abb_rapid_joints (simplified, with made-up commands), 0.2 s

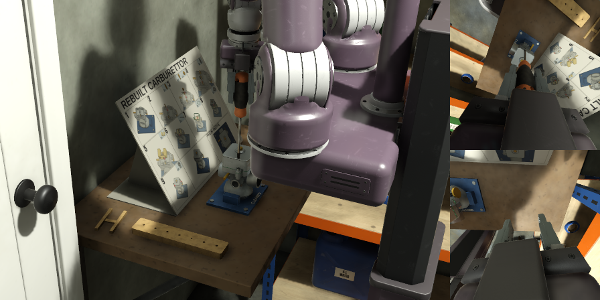R joints 42 12 68 83 0 18 -56, 287 -397 172, -1 1 -100, 22 -97 -1, 50. L joints -57 21 32 92 0 36 168, 270 -139 288, 0 1 -100, 94 34 0, 32. Torso joints 873. Base. Camera -191 1050 852, 34 -81 -48, -92 -40 3
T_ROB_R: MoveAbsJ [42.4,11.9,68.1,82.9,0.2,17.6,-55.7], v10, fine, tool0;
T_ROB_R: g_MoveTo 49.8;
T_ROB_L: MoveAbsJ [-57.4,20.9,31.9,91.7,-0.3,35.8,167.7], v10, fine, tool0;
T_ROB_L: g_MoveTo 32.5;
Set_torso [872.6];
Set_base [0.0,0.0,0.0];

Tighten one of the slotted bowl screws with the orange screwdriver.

T_ROB_L: MoveAbsJ [-57.5,20.9,31.8,91.7,-0.3,36.1,167.7], v10, fine, tool0;
T_ROB_L: g_MoveTo 23.1;
Set_base [0.2,0.2,0.0];
